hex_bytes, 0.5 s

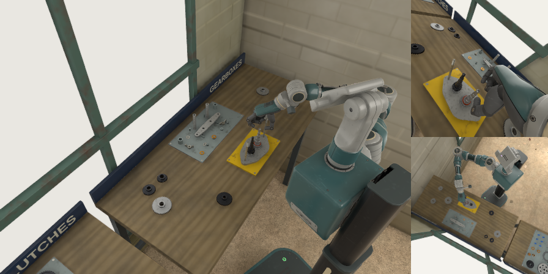R 228 970 954, -10 98 -14, -98 -8 17, 24, tips 16 20 107, 17 74 107, 7 43 74, -10 40 66, -22 39 59. Base. Camera 1091, 0 73 68, 100 0 0

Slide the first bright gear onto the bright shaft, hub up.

35A7906C3896897734BE8800800800800800800800800800800800800800800800800800800
